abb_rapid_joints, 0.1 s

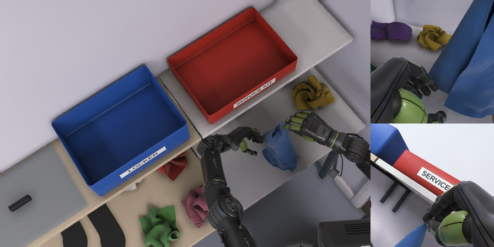R joints 1 26 3 137 44 -40 -5, 464 -167 334, 74 39 -55, 49 27 83, 0, tips 14 50 121, 22 55 125, 4 51 123, -12 50 121, -28 52 110. L joints 76 -7 -134 21 8 62 131, 529 -99 103, -56 -37 -74, -54 84 -1, 33, tips 15 -23 125, 21 -71 125, 4 -71 125, -13 -72 122, -27 -73 109. Torso joints 473. Base. Camera 51 321 1932, 36 -13 -92, -55 -83 -10
T_ROB_R: MoveAbsJ [0.9,26.5,3.1,137.3,43.9,-39.9,-5.2], vmax, fine, tool0;
T_ROB_R: g_MoveTo 0.0;
T_ROB_R: Set_thumb [14.5,49.7,120.6];
T_ROB_R: Set_index [21.9,55.4,125.2];
T_ROB_R: Set_middle [4.0,51.0,123.0];
T_ROB_R: Set_ring [-12.3,50.1,121.4];
T_ROB_R: Set_little [-27.8,52.0,109.5];
T_ROB_L: MoveAbsJ [76.1,-7.2,-134.0,21.0,7.6,61.9,131.0], vmax, fine, tool0;
T_ROB_L: g_MoveTo 33.1;
T_ROB_L: Set_thumb [15.0,-22.7,124.7];
T_ROB_L: Set_index [20.9,-70.6,125.2];
T_ROB_L: Set_middle [3.8,-71.0,125.4];
T_ROB_L: Set_ring [-12.9,-72.0,122.0];
T_ROB_L: Set_little [-27.4,-73.4,109.4];
Set_torso [472.7];
Set_base [0.0,0.0,0.0];

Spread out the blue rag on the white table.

T_ROB_R: Set_thumb [17.7,65.4,111.7];
T_ROB_R: Set_index [20.0,40.6,118.8];
T_ROB_R: Set_middle [4.6,48.1,121.6];
T_ROB_R: Set_ring [-12.3,50.7,121.4];
T_ROB_R: Set_little [-27.7,52.0,109.5];
T_ROB_L: MoveAbsJ [76.4,-7.0,-133.9,22.4,7.6,60.9,130.9], vmax, fine, tool0;
T_ROB_L: g_MoveTo 33.5;
T_ROB_L: Set_thumb [14.8,-22.4,123.9];
T_ROB_L: Set_index [21.0,-70.6,125.2];
T_ROB_L: Set_middle [3.8,-70.9,125.4];
T_ROB_L: Set_ring [-12.9,-71.9,122.0];
T_ROB_L: Set_little [-27.3,-73.3,109.4];
